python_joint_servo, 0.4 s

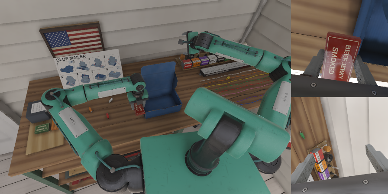R joints 114 41 -100 99 61 -60 -29, 751 -180 367, 83 9 -56, 55 9 83, 100. L joints 94 40 -94 118 91 -87 87, 491 137 125, 1 0 -100, 16 -99 0, 57. Torso joints 633. Base. Camera -65 179 893, 63 -10 -77, -13 -99 2
right.servo_j([1.996, 0.720, -1.750, 1.736, 1.062, -1.048, -0.504])
right.gripper.move(0.100)
left.servo_j([1.639, 0.705, -1.642, 2.064, 1.593, -1.519, 1.519])
left.gripper.move(0.057)
torso.move(0.633)
base.move(0.000, 0.000, 0.000)

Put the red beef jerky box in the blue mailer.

right.servo_j([2.001, 0.719, -1.747, 1.734, 1.068, -1.051, -0.509])
left.servo_j([1.625, 0.415, -1.632, 1.846, 1.593, -1.511, 1.573])
left.gripper.move(0.053)
torso.move(0.629)
